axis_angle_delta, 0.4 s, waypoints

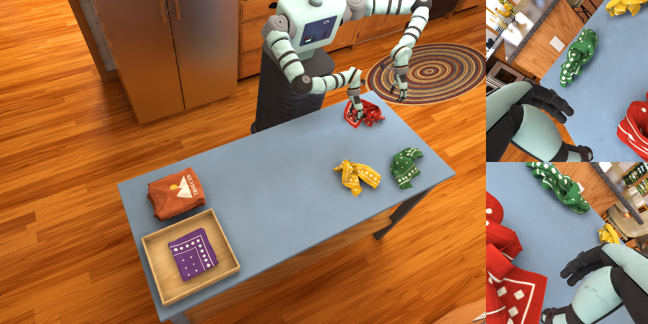R 465 38 898, 0 0 -100, 99 -14 0, 42, tips 13 12 104, 18 67 105, 3 66 106. L 500 232 985, -1 0 -100, -99 11 1, 42, tips 12 -12 105, 18 -67 105, 3 -67 105. Base. Camera 1203 -996 2098, -50 27 -82, 45 89 3

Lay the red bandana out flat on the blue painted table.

right position: 0.2 1.5 -4.5; rotation: -0.27 -0.61 0.75 0.7; gripper: 4.2; thumb: 0.0 0.0 0.0; index: 0.0 0.0 0.0; middle: 0.0 0.0 0.0
left position: 0.3 0.0 -0.2; rotation: -0.04 0.13 0.99 0.4; gripper: 4.2; thumb: 0.0 0.0 0.0; index: 0.0 0.0 0.0; middle: 0.0 0.0 0.0
base: 0.0 0.0 0.0
